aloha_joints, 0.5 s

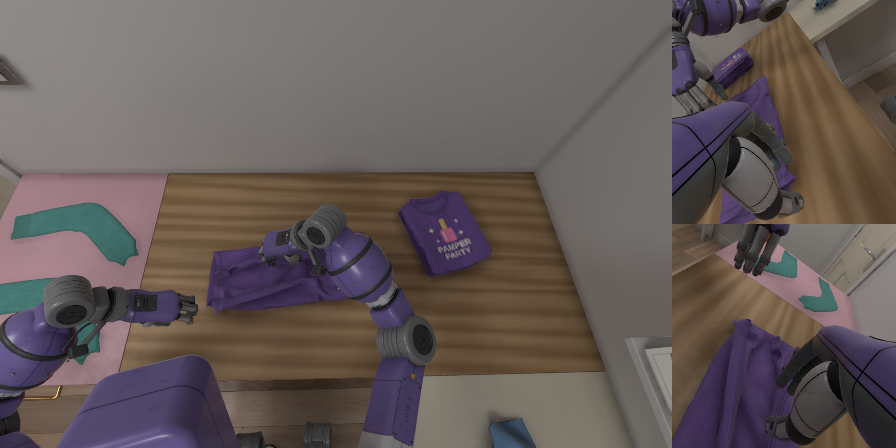R joints 110 25 -51 80 90 -88 -33, 572 -31 125, 1 0 -100, 11 99 0, 32, tips 15 23 124, 21 71 126, 4 71 125, -13 71 121. L joints 99 67 -45 116 110 -82 -32, 433 201 124, 0 0 -100, -17 99 0, 33, tips 15 -23 125, 21 -71 126, 4 -71 126, -13 -71 122. Torso joints 283. Base. Camera 279 -135 903, 46 -3 -89, -2 -100 3
[1.731, 1.169, -0.785, 2.025, 1.927, -1.428, -0.565, 0.34, 0.015, -0.023, 0.125, 0.021, -0.071, 0.126, 0.004, -0.071, 0.126, -0.013, -0.071, 0.122, 1.921, 0.431, -0.889, 1.403, 1.575, -1.535, -0.578, 0.33, 0.015, 0.023, 0.124, 0.021, 0.071, 0.126, 0.004, 0.071, 0.125, -0.013, 0.071, 0.121, 0.283, 0.000, 0.000, 0.000]

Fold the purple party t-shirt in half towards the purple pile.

[1.728, 1.179, -0.781, 2.033, 1.933, -1.425, -0.566, 0.34, 0.015, -0.023, 0.125, 0.021, -0.071, 0.126, 0.004, -0.071, 0.126, -0.013, -0.071, 0.121, 1.921, 0.433, -0.888, 1.416, 1.574, -1.535, -0.568, 0.34, 0.015, 0.023, 0.124, 0.021, 0.070, 0.126, 0.004, 0.070, 0.125, -0.013, 0.070, 0.121, 0.283, 0.081, -0.034, -0.002]
